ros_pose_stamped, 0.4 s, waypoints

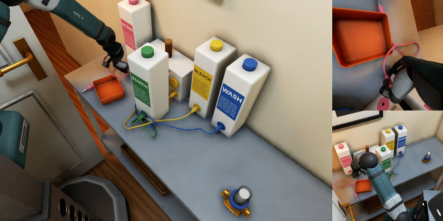R 392 -469 43, -27 -62 -74, 71 39 -59, 4, tips 19 34 106, 18 59 108, 6 46 63. Base. Camera -374 -441 760, 58 -14 -80, -25 -97 -1
pose: {position: {x: 0.3923, y: -0.4692, z: 0.0425}, orientation: {x: 0.416, y: 0.834, z: -0.362, w: 0.018}}
gripper: {position: 0.0035}
thumb: {thumb_x: 0.0189, thumb_y: 0.0336, thumb_z: 0.1057}
index: {index_x: 0.0185, index_y: 0.0586, index_z: 0.1077}
middle: {middle_x: 0.0061, middle_y: 0.0456, middle_z: 0.0625}
base: {forward: 0.0000, left: 0.0000, turn_left: 0.000}

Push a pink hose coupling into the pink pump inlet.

pose: {position: {x: 0.3931, y: -0.4727, z: 0.0321}, orientation: {x: 0.406, y: 0.838, z: -0.365, w: 0.022}}
gripper: {position: 0.0000}
thumb: {thumb_x: 0.0184, thumb_y: 0.0395, thumb_z: 0.1027}
index: {index_x: 0.0201, index_y: 0.0496, index_z: 0.1028}
middle: {middle_x: 0.0061, middle_y: 0.0456, middle_z: 0.0626}
base: {forward: 0.0002, left: 0.0000, turn_left: 0.000}
